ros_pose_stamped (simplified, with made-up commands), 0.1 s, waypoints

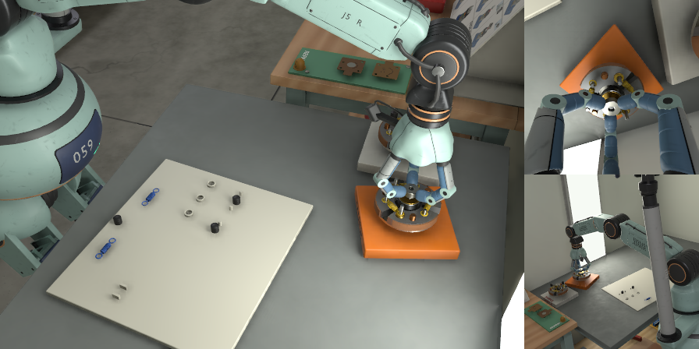R 674 0 75, 1 -1 -100, 82 57 0, 20, tips 0 -18 132, 16 9 132, -16 8 132. Base. Camera 666 -708 717, -24 70 -67, 95 32 0
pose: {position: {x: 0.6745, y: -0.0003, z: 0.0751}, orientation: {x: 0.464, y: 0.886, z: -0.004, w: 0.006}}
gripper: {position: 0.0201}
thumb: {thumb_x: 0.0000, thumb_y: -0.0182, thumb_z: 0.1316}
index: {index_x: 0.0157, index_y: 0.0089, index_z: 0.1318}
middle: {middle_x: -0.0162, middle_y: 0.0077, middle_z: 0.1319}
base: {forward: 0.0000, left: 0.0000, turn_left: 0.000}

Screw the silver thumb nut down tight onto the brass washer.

pose: {position: {x: 0.6746, y: -0.0012, z: 0.0759}, orientation: {x: 0.800, y: 0.600, z: -0.001, w: 0.009}}
gripper: {position: 0.0058}
thumb: {thumb_x: 0.0000, thumb_y: -0.0135, thumb_z: 0.1288}
index: {index_x: 0.0093, index_y: 0.0058, index_z: 0.1281}
middle: {middle_x: -0.0099, middle_y: 0.0037, middle_z: 0.1271}
base: {forward: -0.0007, left: 0.0000, turn_left: 0.000}
